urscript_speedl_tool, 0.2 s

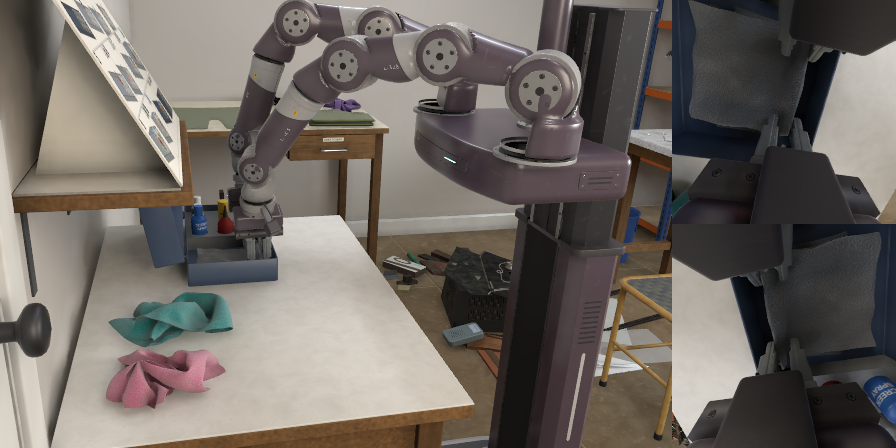R -167 544 1345, 7 98 -19, -97 3 -22, 20. L -144 545 1244, -2 98 20, 97 -3 24, 20. Base. Camera 574, 1 35 94, 100 -3 0

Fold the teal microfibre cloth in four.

speedl(in_tool([0.003, 0.005, -0.052, -0.08, 0.00, -0.02]), a=5) # right
rq_move(202) # right
speedl(in_tool([0.007, -0.001, -0.051, 0.00, 0.00, 0.00]), a=5) # left
rq_move(200) # left
set_base([0.000, 0.000, 0.00])
